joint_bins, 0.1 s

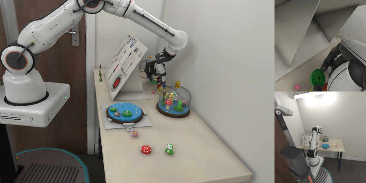R joints -15 43 72 9 93 -157, 630 278 830, 12 8 -99, -62 78 -1, 23, tips 24 35 155, 24 96 157, 9 62 96, -14 59 85, -31 57 77. Torso joints 407. Base. Camera 520 -749 1233, 2 91 -42, 100 3 9

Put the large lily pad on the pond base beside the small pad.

131 123 130 131 122 141 15 128 129 127 128 128 128 128 128 127 128 128 127 128 129 127 128 128 128 128
